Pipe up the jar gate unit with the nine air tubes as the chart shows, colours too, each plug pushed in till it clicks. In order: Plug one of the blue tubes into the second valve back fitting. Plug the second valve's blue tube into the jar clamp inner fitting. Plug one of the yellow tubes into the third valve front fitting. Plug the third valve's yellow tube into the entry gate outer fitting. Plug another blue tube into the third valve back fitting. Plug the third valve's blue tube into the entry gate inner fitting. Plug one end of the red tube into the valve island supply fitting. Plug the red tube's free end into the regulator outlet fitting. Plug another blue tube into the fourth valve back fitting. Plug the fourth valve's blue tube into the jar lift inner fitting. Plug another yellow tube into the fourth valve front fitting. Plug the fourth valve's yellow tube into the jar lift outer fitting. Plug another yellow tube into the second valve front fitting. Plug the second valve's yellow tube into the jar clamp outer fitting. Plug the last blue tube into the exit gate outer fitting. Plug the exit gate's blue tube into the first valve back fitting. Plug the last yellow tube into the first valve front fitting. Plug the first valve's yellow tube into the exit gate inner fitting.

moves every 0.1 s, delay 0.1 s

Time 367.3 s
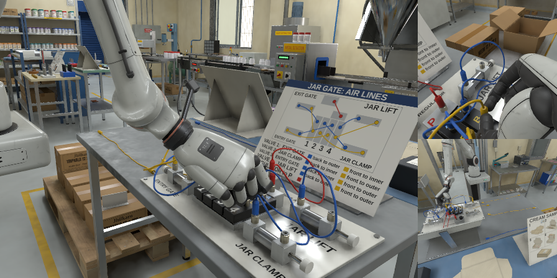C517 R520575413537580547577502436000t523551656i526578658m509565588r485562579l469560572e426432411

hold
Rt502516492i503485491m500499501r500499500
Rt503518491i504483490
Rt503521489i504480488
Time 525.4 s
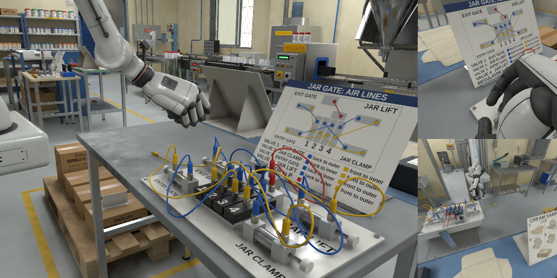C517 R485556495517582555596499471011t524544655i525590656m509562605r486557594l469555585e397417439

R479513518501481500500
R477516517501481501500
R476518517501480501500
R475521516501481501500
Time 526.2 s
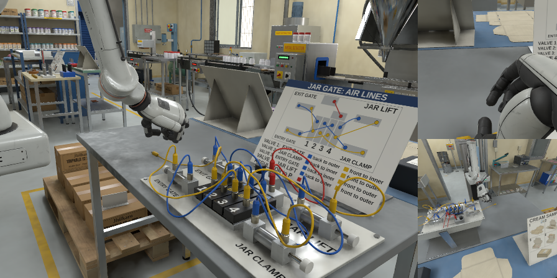C517 R463575511484582554596500528011t524544655i525590656m509562605r486557594l469555585e413425447

R485528504501492501500
R492515501501497500500
R497505500
hold
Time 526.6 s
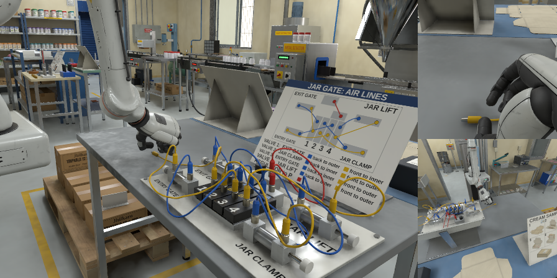C517 R457585513478582553592500539011t524544655i525590656m509562605r486557594l469555585e423434452

hold
R498504505500492500500
R497508511499485500500
R497510513499482501500
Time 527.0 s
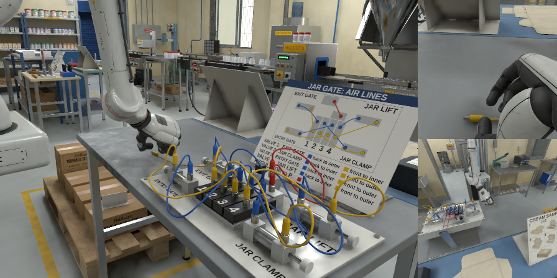C517 R456586515474582551589500546011t524544655i525590656m509562605r486557594l469555585e425435452

R496509511499483501500
R497511508500490500500
R497512505
R498510502
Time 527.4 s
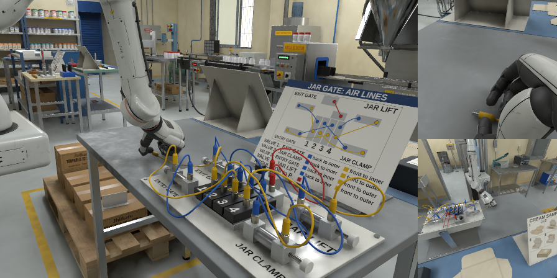C517 R455591519464582544578501562011t524544655i525590656m509562605r486557594l469555585e430441454

R499507500
R500505499
R500503499
hold
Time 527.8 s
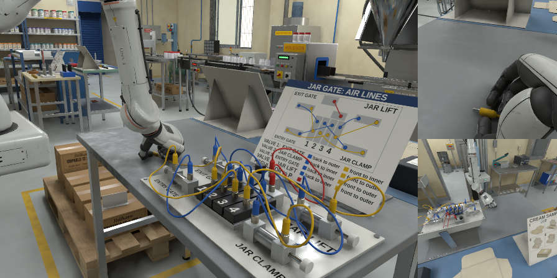C517 R454594519464582545579501562011t525544654i525590656m509562605r486557594l469555585e433444456

hold
Rt499504500i500496500
hold
Ri500496500
Rt499503500i500496500
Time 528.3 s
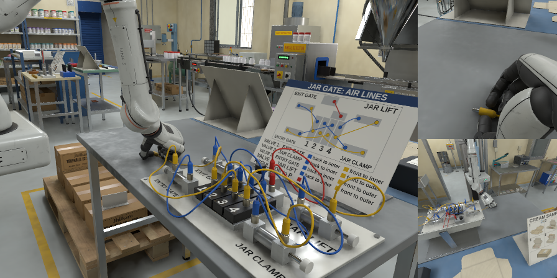C517 R455594519464582545579501562007t525547654i525587656m509562605r486557594l469555585e433444456

Ri500496500
Rt499503500i500496500
Rt499503500i500496500
Rt499503500i500496500
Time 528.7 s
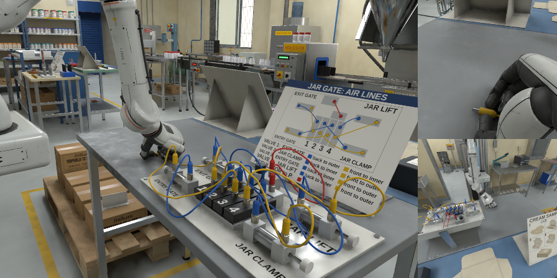C517 R455594519464582545579501562002t525549654i526582656m509562605r486557594l469555585e433444456

Rt499503500i500495500
Rt500503499i501496498m500500499r500500499l501500499
Rt501511494i502489493m500500496r500500496l501501497
Rt502519489i504482488m500499495l501501496
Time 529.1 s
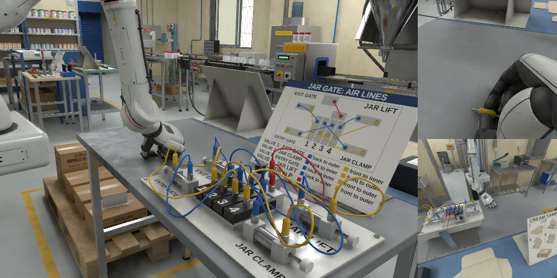C517 R455594519464582545579501562000t525551654i526580656m509562604r486557593l470555584e433444456

R499498499t502521489i504481488m500500495r500500496l501501496
R499493498t502519491i504482490m500500495r500500496l501501496
R502484495499500499500m500500496r500500496
R505473491498499498500t501514493i503486493m500500496r500501496l500501497
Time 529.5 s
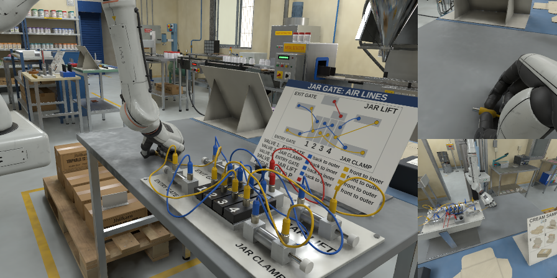C517 R454593519464582545579501562000t525552654i526579656m509562598r486557588l470557579e432443455

R506462488496499495500t501510495i502490495m500500496r500501496l500501497
R508455486493498492500t501513494i502488494m500500496r500501496l500501497
R509452484490497489500t502516492i503485492m500500496r499501496l500501497
R510454482488498488500t502518490i504483490m500501496r499501497l500501497
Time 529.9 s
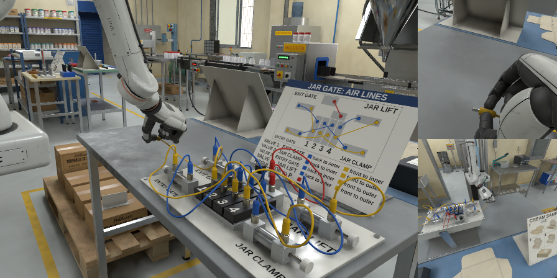C517 R458576513472588537578498563000t525552654i526579656m509562592r486558583l470558575e420430448

R511457481487498487500t502521489i503481488r499502498l500501498
R511462481487499487500t503522488i504480487m500502498r500502498
R512466480486500487500t503523488i505479488r500502499
R512471478486500487500
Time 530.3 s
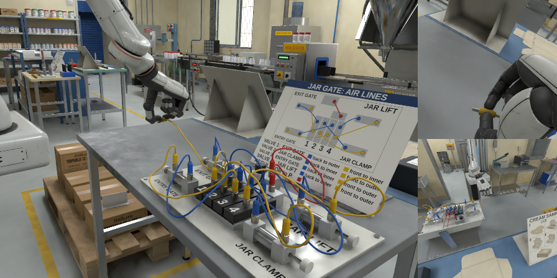C517 R464559504489597520576495565000t525552654i526579656m509564589r486560580l469559572e397417438

R514474477486501487500
R516479477485502488500
R519483477485503488500
R522486478485504488500
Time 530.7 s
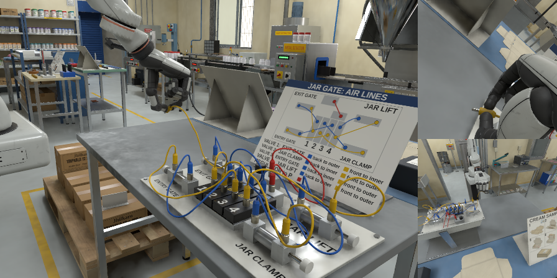C517 R472549493508600499577495564000t525552654i526579656m509564588r486561580l469559572e383413431

R523490479485504489500
R526492481485504489500
R529495482484505489500
R531498483484505489500
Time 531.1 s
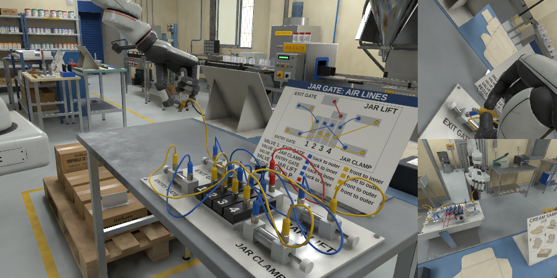C517 R483544482523595476580496560000t525552654i526579657m509564588r486561580l469559572e381413431

R533501484484505489500
R533505485485505489500
R534510485484505489500
R535517485484505489500
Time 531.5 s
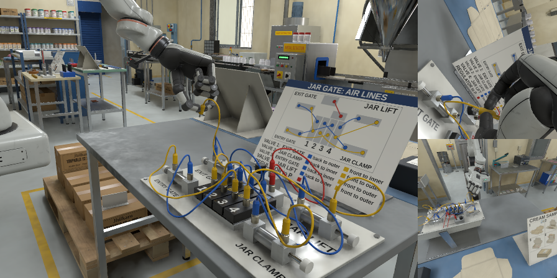C517 R500546473533580451584498554000t525552654i526579657m509564588r486561580l469559572e395417441

R535525485484505490500
R532534485484505491500
R528538487485503492500
R520534491489502494500
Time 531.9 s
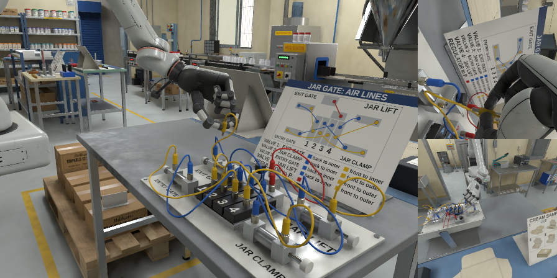C517 R513557466536565433588500548000t525552654i526579657m509564588r486561580l469559572e410426452

R511523495494501496500
R504510497
hold
Rt503521488i504480488
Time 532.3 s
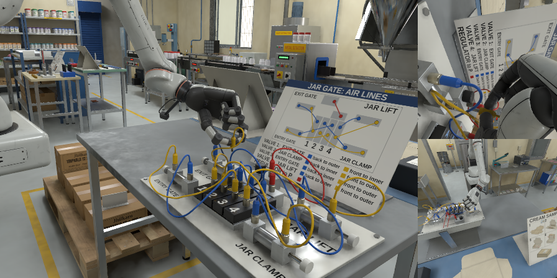C517 R517564464538558428589500546000t525552654i526579657m509564588r486561580l469559572e420435459

Rt502517491i503484491m500500499r499501498l500501499
R499504500498500499500t502513493i503488493m500501498r499501497l500501498
R498514501495500497500t501510495i502490495m500500499r500501498
R498519501495499496500t501512494i502489494r500501500l501500500
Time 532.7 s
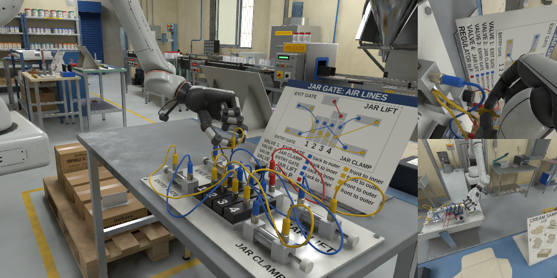C517 R517566464539556427589500547000t525552654i526579656m509565587r485561578l468560571e421436460

R499516500497499497500t502514493i502487493m500499501r500500501l501499501
R500509499t501517492i503484491m500500501
Rt501513494i503487493
Rt501511495i502489495
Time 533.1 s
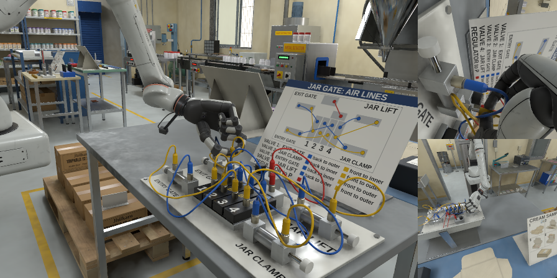C517 R517572464541552425588499547000t525552655i526579656m509564588r486561579l469560571e425442465

hold
hold
hold
R499499499501500498500
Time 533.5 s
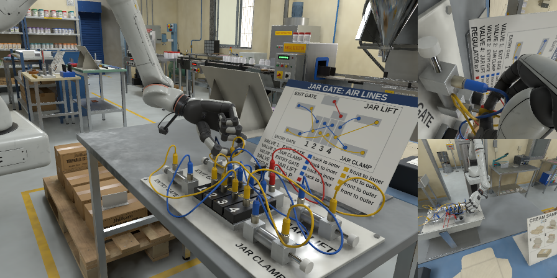C517 R517572464541552425588499547000t525552655i526579657m509564588r486561579l469560571e425442465

R498499499501500496500
R498500499501500497500
R499501499
R500501499
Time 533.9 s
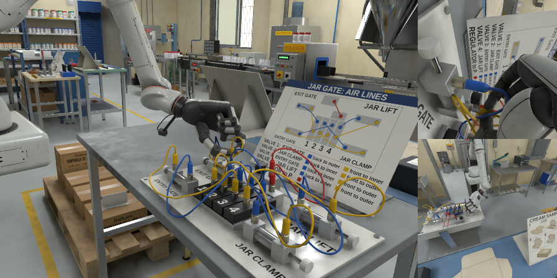C517 R517572464543551426588495547000t525552655i526579657m509564588r486561579l469560571e425443465

R500502499
R500502499
R500502499
Rm500500501l501500501
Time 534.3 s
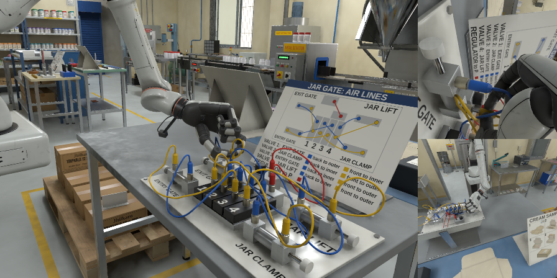C517 R517573464543551426588495547000t524552655i526579657m509564588r486561579l469560571e426444466

Rt502513494i503488493
Rt502515493i503486492
Rt502517491i503483490
Rt503520490i503481489
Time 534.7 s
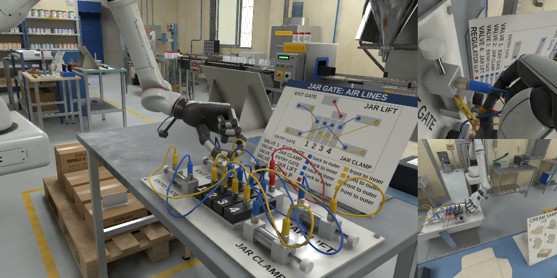C517 R517573464543551426588495547000t524552655i527579657m509564589r486561579l469560572e426444466

Rt503522488i503479487
Rt504524487i503477485
Rt504522488i505479487
R499501499t503518491i504483490m500500498r500501498l500501499
R499504499t503513494i503487493m500501497l500501498
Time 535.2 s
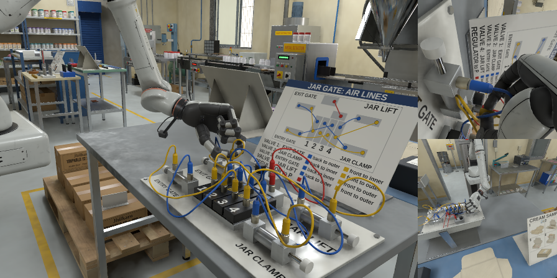C517 R517573464543551426588495547000t524552655i526579657m509564589r486561579l469560572e426444466

R498507499m500500499l500500499
R497510498t503516492i503484491r499500500l501499501
R497510498t503518491i503482490m500499502r500500501
R497511497t504520490i504480488
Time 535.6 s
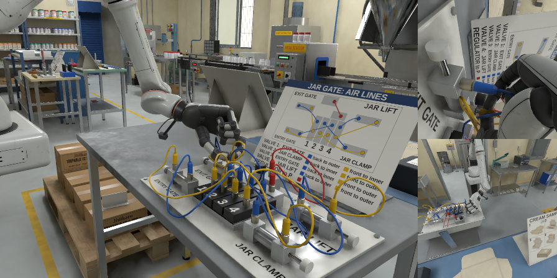C517 R517575464543551426588494547000t523553655i526579657m509565587r486562578l468560571e427445467

R497510497t505522488i505478486
Rt505523487i505476485
R498507497499500501500
R498506497
hold
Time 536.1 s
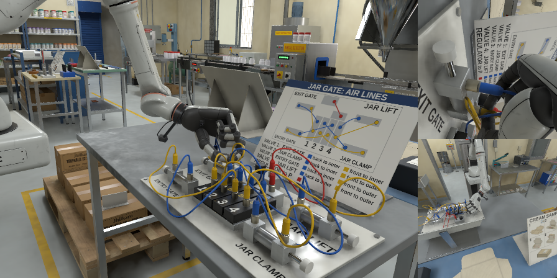C517 R517576464543551426588494547000t522553654i526579658m509564589r486562579l469560572e428447467

hold
R498504498500500501500t506522488i505477485m500500501r499499501l500500501
R498502499501500500500t505513493i503487491m500499505r499499502l501500503
R498501499t503499499i500501497m499498512r500497509l502495506
R499500500t503491500i499510499m499500511l501497508
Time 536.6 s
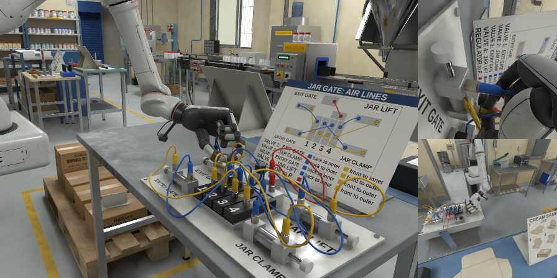C517 R517576464543552426588493547000t522553654i526580657m509563592r485561581l469559574e427446467

R499497500t502489501i498511500l500498505
R499490500t501490502m500500503r500500503l500500503
R499481500t500494501i499502500m500500503r500500503l501500502
R499473500500502500500t500499500i500499500r500500503l501500502
